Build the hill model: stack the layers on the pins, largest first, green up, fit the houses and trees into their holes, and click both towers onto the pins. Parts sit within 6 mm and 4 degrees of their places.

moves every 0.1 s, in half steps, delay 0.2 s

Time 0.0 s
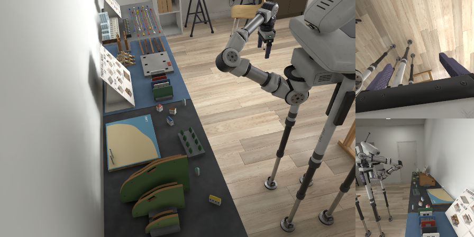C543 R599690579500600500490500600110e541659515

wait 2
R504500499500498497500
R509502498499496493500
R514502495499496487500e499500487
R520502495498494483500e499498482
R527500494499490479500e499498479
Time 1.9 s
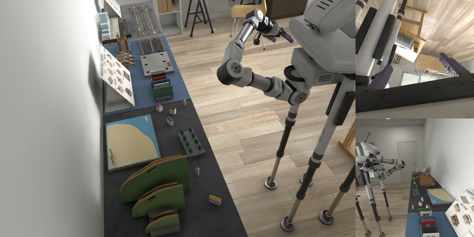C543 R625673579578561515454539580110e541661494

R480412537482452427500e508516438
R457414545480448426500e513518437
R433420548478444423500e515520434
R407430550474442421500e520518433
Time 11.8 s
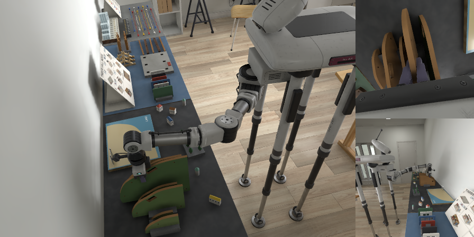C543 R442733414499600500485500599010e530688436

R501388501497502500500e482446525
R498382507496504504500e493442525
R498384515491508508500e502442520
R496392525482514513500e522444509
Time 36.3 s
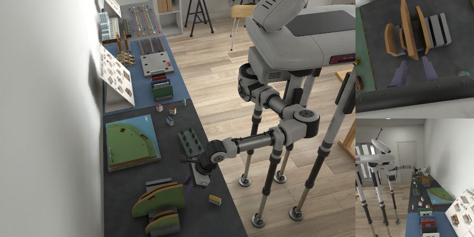C543 R486735401449586492485500599035e603683432

R478536496e475510490
R487522498e485502495
Re496500498
hold
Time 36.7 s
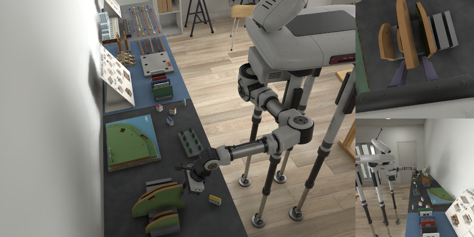C543 R481744400449586492485500599035e598688429

R501500501500500500465
hold
hold
hold
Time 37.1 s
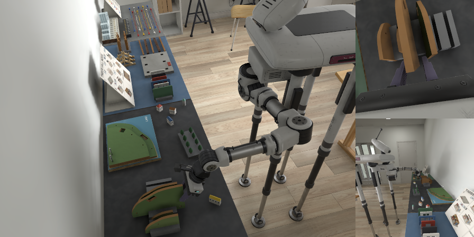C543 R480745400449586492485500599035e598688429

hold
hold
hold
hold
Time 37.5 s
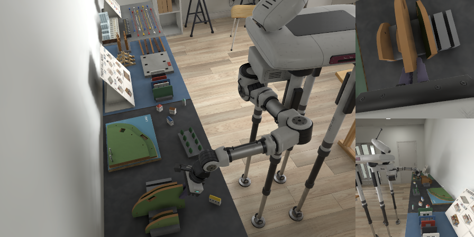C543 R480745400449586492485500599010e598688429

R500494500
R500468500
R499436499
R497406500499500501500e500458508
R494394500496504504500e498452510
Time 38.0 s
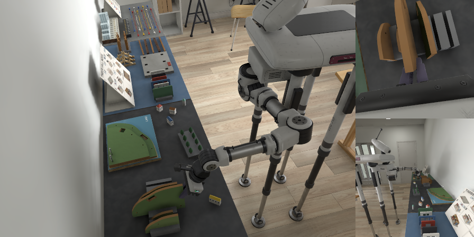C543 R480743400449586492485500599010e598687429

R489396500488512508500
R480410499480518513500
R476432500475522515500
R474448502474524516500e508500503
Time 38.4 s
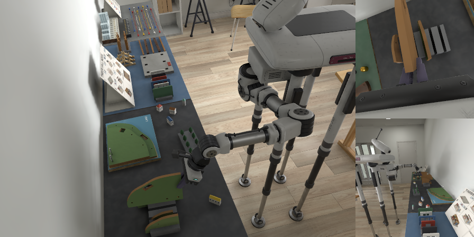C543 R479723400447584491488503599010e598679431

R474464502474524516500
R473472503474524519500
R470478509475526517500
R468484516475526517500
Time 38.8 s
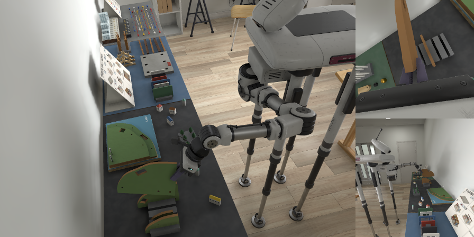C543 R474712400437576486503520598010e599679431

R464492523477528516500
R462500530478528517500e499536493
R457506536480530516500
R457512542481530518500
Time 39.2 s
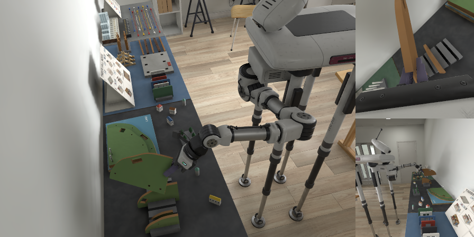C543 R468708403426566486517538591010e599685430

R454520550482532516500
R449528557482532516500e476558489
R446534563482532516500e472552490
R445538567484532518500
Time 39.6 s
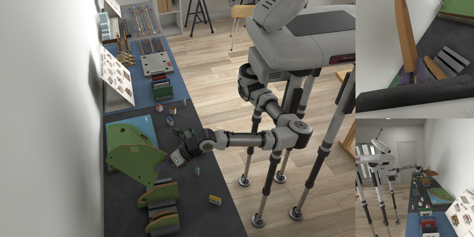C543 R459711412417555495530552580010e597695428

R446540569484530518500
R443536568481528518500
R445538567479526519500e460554498
R445536564479524522500e460552501
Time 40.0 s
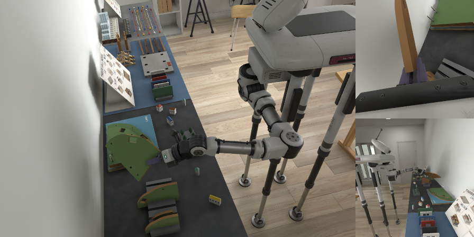C543 R448718425411545508539566564010e590706426

R445532561478522523500
R447530560476518524500
R448530559475516526500
R450528555473514527500
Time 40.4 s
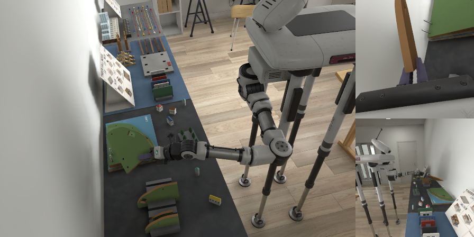C543 R437725438408535518539580546010e582717426

R450524552475512529500e458544511
R451524550475510529500
R453524552475510529500
R454524550476510527500e454522509
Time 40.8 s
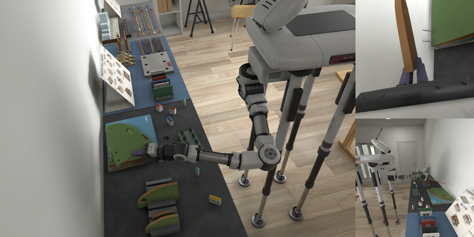C543 R427731449405521522526593527010e573727428

R457522548478510526500e454524512
R461522541479508522500e459568532
R469528531484506518500e468604554
R478534523488504514500e478606561
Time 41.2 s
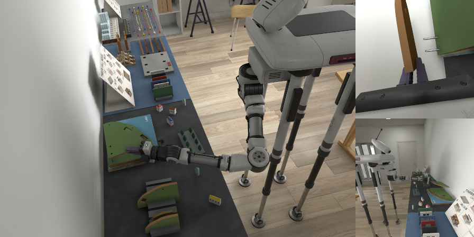C543 R417736459404506526509599509010e564733431

R488526514494502508500e488570546
Re496532522
hold
hold
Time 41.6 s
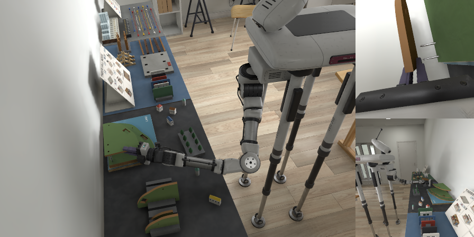C543 R412742464404500529500600500010e559751441

hold
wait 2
R497498500500498500500
R494498500499496499500e497460473
R494496500499496499500e495436462
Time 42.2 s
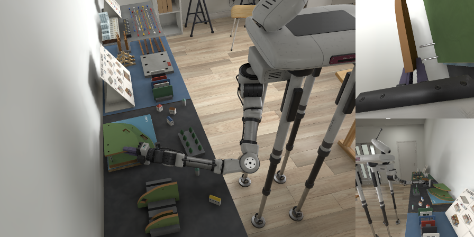C543 R412742464404500529500600500010e559752441

R497494497e495424459
R500492497500498500500e494418464
R504492496e493414466
R510490499501502501500e496418472
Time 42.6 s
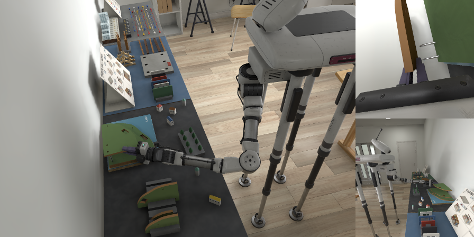C543 R411741464404501527500600499010e558741435

R513492499501504501500e498426477
R511496500501506501500e496442484
R507498502e498462491
Re497484497
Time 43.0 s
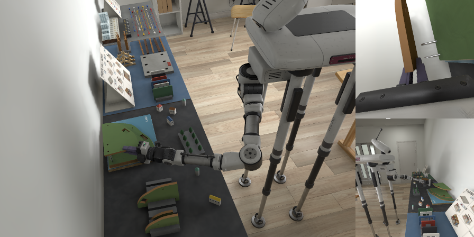C543 R413740463404500527500600499010e557724429

hold
R500500500
hold
hold
